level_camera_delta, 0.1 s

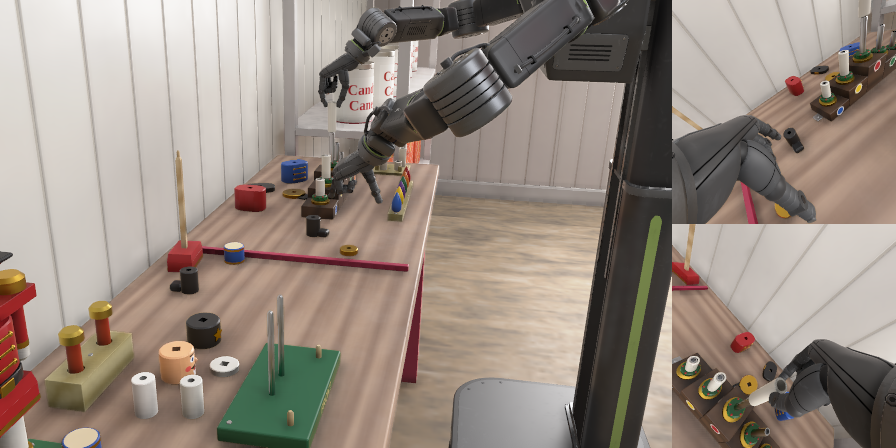R -5 270 1588, -3 100 0, -100 -3 2, 7, tips 13 26 104, 13 55 105, 6 37 56, -8 35 50, -18 34 45. L 43 404 1272, 11 96 25, 93 -2 -36, 61, tips 13 10 103, 12 -89 104, 5 -36 62, -8 -34 56, -18 -33 50. Base. Camera 507, 0 34 94, 100 -1 0

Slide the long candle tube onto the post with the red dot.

R500518500500500500493t501506498i501493498m500500500r500499500l500500500 L500500500500500500501t500500500i500500500m500500500r500500499l500499499 B500500500
